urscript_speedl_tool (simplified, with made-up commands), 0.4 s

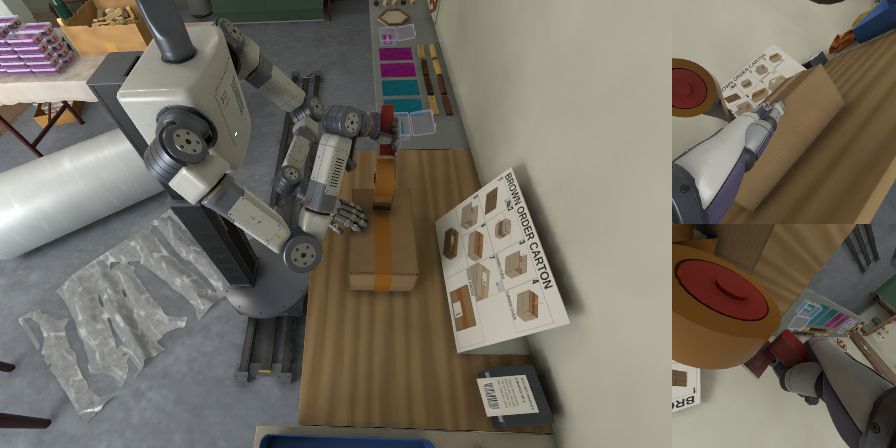R 165 598 694, 99 14 6, -14 71 69, 0, tips 44 71 95, 19 31 79, 6 29 77, -8 26 76, -18 28 79. L -32 861 568, 37 91 -19, -80 42 42, 31, tips 56 -104 74, 27 -144 96, 4 -155 100, -18 -146 97, -40 -122 86. Base. Camera 1719, -4 82 56, 100 5 0

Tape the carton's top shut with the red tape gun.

right: speedl(in_tool([-0.098, 0.119, 0.017, 0.00, 0.02, -0.13]), a=5)
right: rq_move(255)
right: set_thumb([0.000, 0.000, 0.000])
right: set_index([0.000, 0.000, 0.000])
right: set_middle([0.000, 0.000, 0.000])
right: set_ring([0.000, 0.000, 0.000])
right: set_little([0.000, 0.000, 0.000])
left: speedl(in_tool([0.000, 0.000, 0.000, 0.00, 0.00, 0.00]), a=5)
left: rq_move(215)
left: set_thumb([0.000, 0.000, 0.000])
left: set_index([0.000, 0.003, 0.002])
left: set_middle([-0.001, 0.003, 0.003])
left: set_ring([0.000, 0.000, 0.000])
left: set_little([-0.001, -0.002, 0.000])
set_base([0.000, 0.000, 0.000])
